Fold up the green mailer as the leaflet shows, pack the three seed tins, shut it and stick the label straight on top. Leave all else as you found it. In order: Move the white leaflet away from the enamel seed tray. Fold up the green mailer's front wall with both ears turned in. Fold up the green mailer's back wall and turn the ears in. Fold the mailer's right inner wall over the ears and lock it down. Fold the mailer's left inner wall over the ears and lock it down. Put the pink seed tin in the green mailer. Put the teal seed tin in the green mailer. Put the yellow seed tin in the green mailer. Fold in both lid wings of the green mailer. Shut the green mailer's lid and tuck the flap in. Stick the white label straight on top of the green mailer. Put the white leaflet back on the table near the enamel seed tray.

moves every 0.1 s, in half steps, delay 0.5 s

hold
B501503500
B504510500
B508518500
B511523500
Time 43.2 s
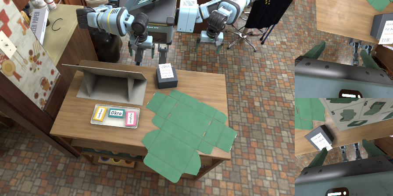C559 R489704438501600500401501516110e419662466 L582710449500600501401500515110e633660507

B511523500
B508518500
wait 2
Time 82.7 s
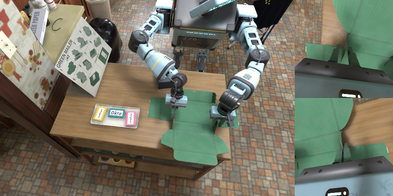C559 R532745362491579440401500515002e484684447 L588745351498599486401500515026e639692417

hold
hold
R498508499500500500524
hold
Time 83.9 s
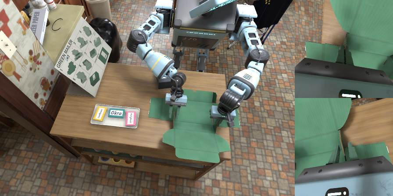C559 R532746362491579440401500515026e483684447 L588745351498599486401500515002e639692417

R500500506520500496500 L502506507480500502500
R501502509521500498500 L502506507480500502500e534490504
R502502507521500498500 L502506507482502503500
R502502507520500496500 L504506508482502503500
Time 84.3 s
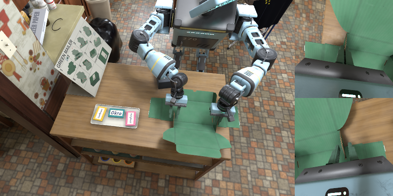C559 R532744362492587452401499515026e487684446 L588745353496596473401500515002e649691417

R502502507520500496500 L504508508481500500500
R500502508520500498500 L503508509481500500500
R501502509521500498500 L501508509483500501500
R502502507521500498500 L502508507483500501500
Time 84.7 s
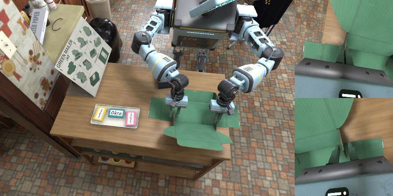C559 R532744363494593464401500515026e489685445 L589745354494592461401500515002e655690418

R502502507520500498500 L502508507483500501500
R500504508520500498500 L504510508482500503500
R500504506518500497500 L502508507485500502500e511498504
R501502503 L501508504
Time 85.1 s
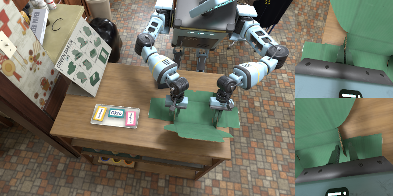C559 R532744365497598481401500515026e495687442 L589745356492585447401500515002e662689419

hold
R498500499500500500474
hold
hold
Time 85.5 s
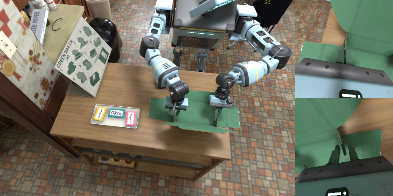C559 R532744367499600494401500515026e500689440 L589745358490577437401499515002e665690420

hold
L504506499501500498524
hold
hold
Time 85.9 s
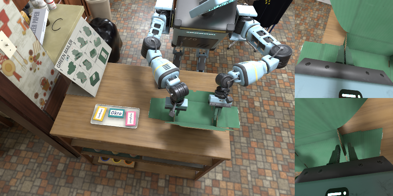C559 R532744367500600496401500515009e502690440 L589745358490576436401500515002e666689420

hold
L499500502500498500504
R501506503488502505500e474486509 L504492522
R501512509473502506500 L507482550497500501500
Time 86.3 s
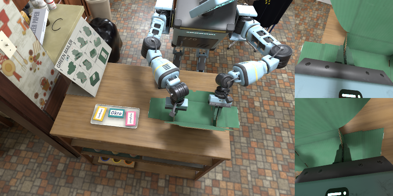C559 R533744367500600496401500514002e502690440 L589746359490577436401500516019e666689420

R500516515465500506500 L509482566496500501500
R499520516465498504500 L510494570
R500522515469498505500e452484525 L510504568498500499500
R502524513471500506500 L511514564498500499500e515498507
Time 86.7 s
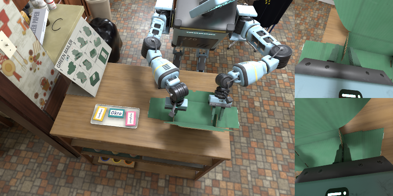C559 R533744367499600496401500515002e502690440 L589746359491577436401500515030e666689420

R502526513471500506500 L510526562498500499500
R500528513471500506500 L506532554
R501526511482498503500 L505530537
L502512513
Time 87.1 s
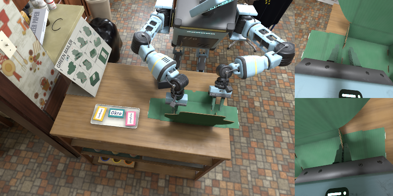C559 R533746370496595469401500515002e489686445 L592743373490575435401500515030e671687422

hold
hold
hold
hold
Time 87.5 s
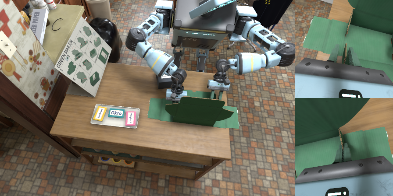C559 R533749372492584446401500515002e482683449 L594748386490574434401500515030e674688423

L499502497
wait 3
L495522484493500502500
L489538469487500502500
L489534461489500501500e486524491
L492516458e487504496
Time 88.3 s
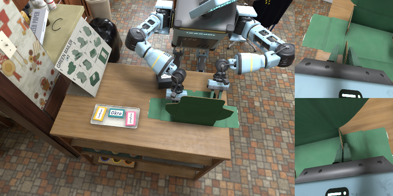C559 R533749372492584446401500515002e481683449 L594749387490574434401500515030e674689423

L495504455504500499500
L495504450508500500500
L493508450508500500500
L493514448507498498500
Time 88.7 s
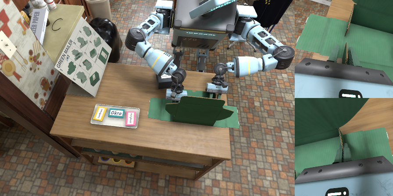C559 R533749372492584446401500515002e481683449 L592754382489570429401500515030e672693421

L495524450507498498500
L495530455504500499470
L499526470
hold
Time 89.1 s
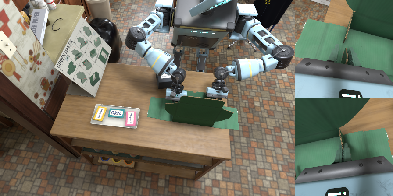C559 R533749372491584446401500516002e481682449 L590753373488573433401499516030e670692421

hold
hold
L503516497
hold
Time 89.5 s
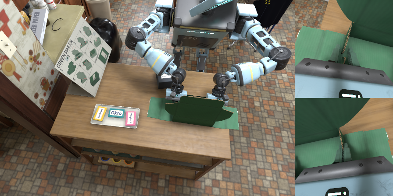C559 R533749372491584446401500516002e481682449 L589754365489576436401499515019e668693420

hold
R501502498500500500500
hold
R501502496
hold
R501500498500500500500
hold
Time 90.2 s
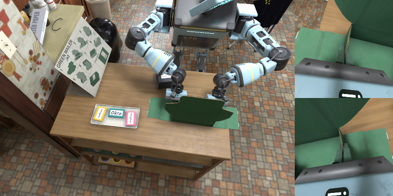C559 R533749372492584446401500516002e481682449 L589755365489576436401499516003e667693420

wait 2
R500502500500500500522 L503508497
R501498503502500501500 L503502499
R504476520508498500500 L503500499
R505452537511498497500
R489442541514496490500
R467448534516494482500
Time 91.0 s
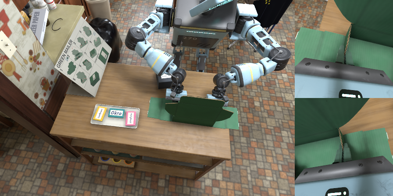C559 R533749372491584446401500516002e481682449 L589755365489576436401499516003e667693420

R445462523518492474500e435500549
R433476515520490469476
R424490510519488466500
R418504508519488466500
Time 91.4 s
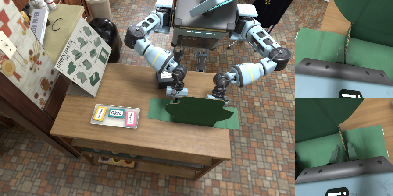C559 R534742378494587451401501515024e477678453 L589754365490576435401500515003e667693420

R419516506517490465500 L501502498499500504500
R423524505515492465500 L501500498500500508500
R425538506514494469500e474544523 L501500498499500510500
R431548506513494473500e486540510 L501500498499500510500
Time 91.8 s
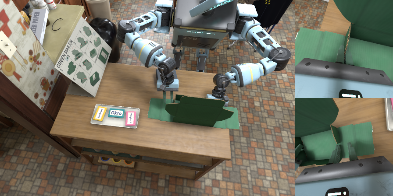C559 R523735382511592462402516510022e467679461 L589754365490576436401500515002e667693420

R444562506512496476500 L503500499501500511500
R459568504508498481500 L501500498501500511500
R478550504504498489500
hold
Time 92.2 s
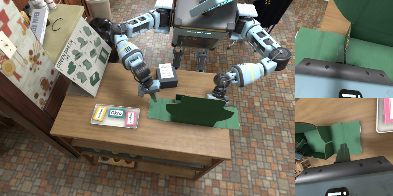C559 R504738384541588476410543507000e455692470 L589754365487576436401496515002e669694420

R500500500
hold
R503502499
R508510494500498494500
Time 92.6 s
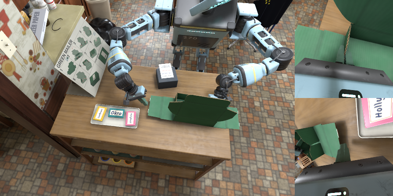C559 R494750385554583484417556508000e454700470 L590754365483575437402490515003e671694421

R519518491500496487500
R530516492498496480500
R538504493497496476500
R528490496499498483500 L500504500497500495500
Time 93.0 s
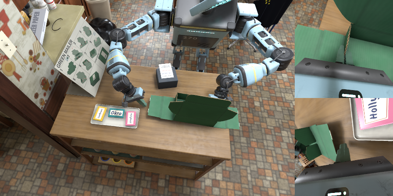C559 R493752385556581484418557507000e454701470 L589754365482575437402490515003e671695421

R520476498 L497508501497498489500
R515460498 L497516501497498484500
R520450498499500502510 L496522501496500486500
R531440493500502506500e504462493 L497522501497500491500
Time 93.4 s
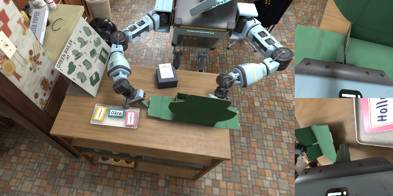C559 R497754384563576485424564505000e456705469 L589754365482575437402490515003e671695421

R545434491500502513527e511452485
R555442490504502522500e522446475 L499522502497498497500
R562460490505502531516e533446468
R560474489505502537500e543444463
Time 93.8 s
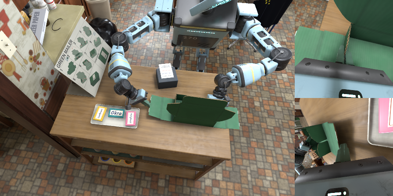C559 R502748383569571485429570504000e456704468 L589755365489576436401498515003e667693420

R553486491505502537516
R538492493501502530500
R525500495497502522500
R516504495496502520500
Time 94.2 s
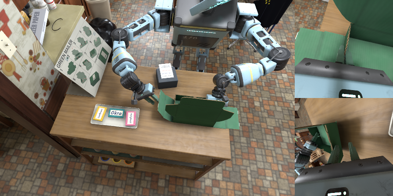C559 R510736382561578484422563506030e459696465 L589755365490576436401500516003e667693420

R516504495496502520508
R516504495494502519500
R517504493491502516500
R516506490491502516500
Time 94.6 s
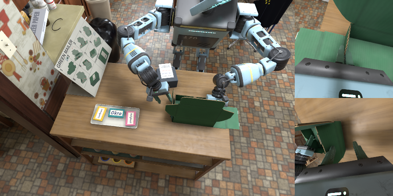C559 R522732380538591485408539509055e469684457 L589755365490576436401500516002e667693420

R516508490490504518500
R518512491490504518500
R518514489489504515500e521482492
R518516489487504515500
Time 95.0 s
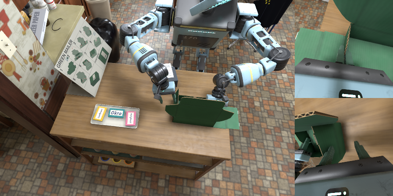C559 R525732380526595482404528509063e472681455 L589755365490576436401500516002e667693420

R516518488487504515500
R519528487484506518500
R517540486478508518497
R514548488474506515500
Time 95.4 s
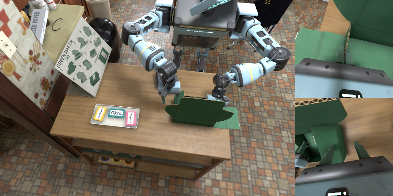C559 R529733379513596474402516510063e475678454 L589755365490576436401500515003e667693420

R508554488478502510494
R505564489484500505500e510518488
R499558491487500502493
R495544494
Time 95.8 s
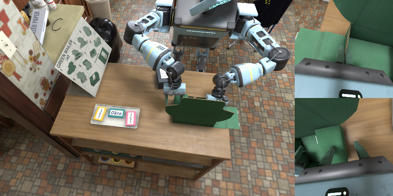C559 R533737377498593462401504513063e481675451 L589755365491576436401500515003e666693420

R495532496497502501479 L499522502498500499522
R492520498 L499510502
R490510499 L499500502497500501500
R492504500502500501500 L500496500
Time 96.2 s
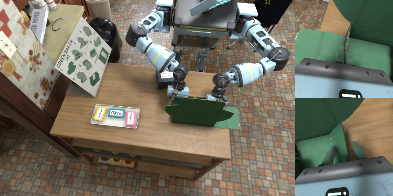C559 R535746375492586449401500514053e483677450 L589754365491576435401501515003e666693420

R496500501502500501482
R496498501 L500504500497500501500
R496496499 L500506500
R498496499500500500497
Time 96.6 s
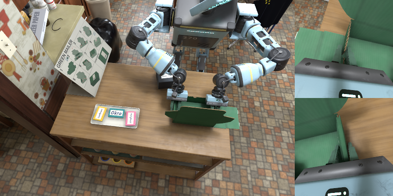C559 R534753374492584446401500515026e482680449 L589754365490576436401500515025e667693420

hold
R498498499
hold
hold
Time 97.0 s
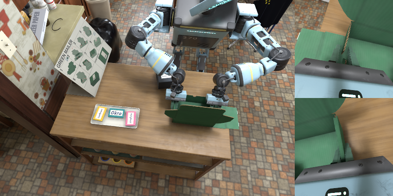C559 R533753375492584446401500515009e482680449 L589753365489576435401499515025e667693420

R498512499
R500524500
R500532500
R500542500e506512494
R500544500e504514495
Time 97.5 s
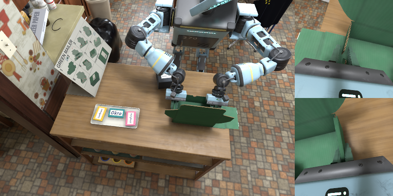C559 R533752375491584446401499515009e482680449 L589753365489575435401499515025e667693420

hold
hold
hold
R500550500
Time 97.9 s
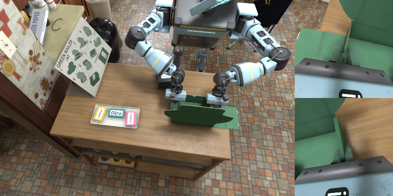C559 R533753374492583446401500515009e482681449 L589753366489575435401499515025e667693420

R500554500
R499554502504498501504
R499552502
R499540502
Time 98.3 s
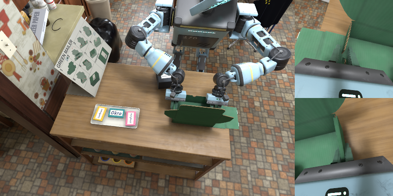C559 R533753374492583445401500515009e482681449 L589753366489575435401499515025e667694420

R500530500
R500526500
R500526500502500501500
hold
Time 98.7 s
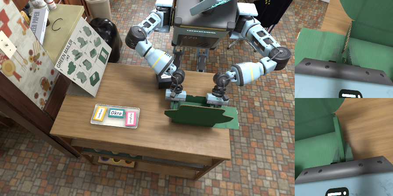C559 R533753374492583445401500515009e482681449 L589753366489575435401499515025e667694420

hold
R500530500502500501507
R500536500
R500542500
R500548500
R500548500
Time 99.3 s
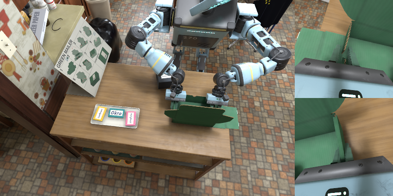C559 R533753374492583445401500515009e482681449 L589753366489575435401499515025e668694420

hold
hold
hold
hold
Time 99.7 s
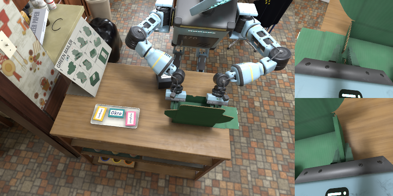C559 R533754374492584446401500515009e482681449 L589753366489575435401499515025e667694420

hold
hold
hold
hold
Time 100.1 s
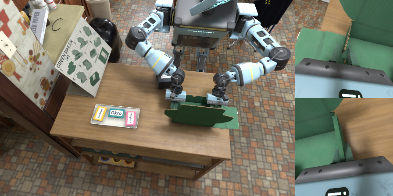C559 R533754375492584447401500515009e482682449 L589753366489575435401499515025e667694420

hold
hold
hold
hold
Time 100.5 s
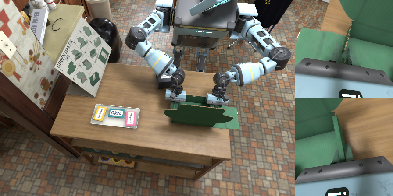C559 R533754375492584447401500515009e482682449 L589753366489575435401499515025e667694420

hold
R499520497e503500499 L499506496500500500476
R498502499
R496498499
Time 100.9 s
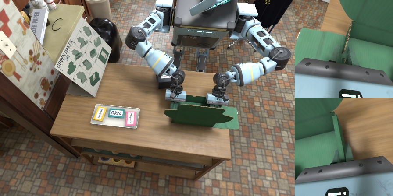C559 R533754375492584447401500515009e482682449 L589753366489575435401499515025e667694420

R492496498
hold
hold
R494510498
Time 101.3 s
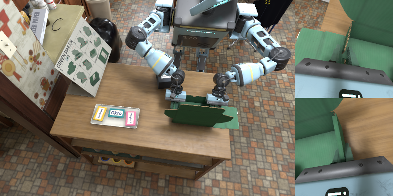C559 R533754375492585447401500515009e482681449 L589754365489575435401499515016e667694420

R494518500
R494528500
R494538500 L504506499
R494540500
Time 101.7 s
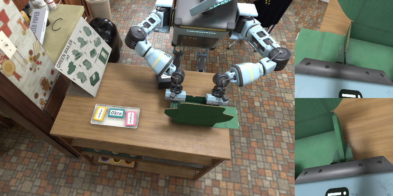C559 R533754375492584447401500515009e481680449 L588753365489575435401499515003e667693420

hold
hold
hold
hold
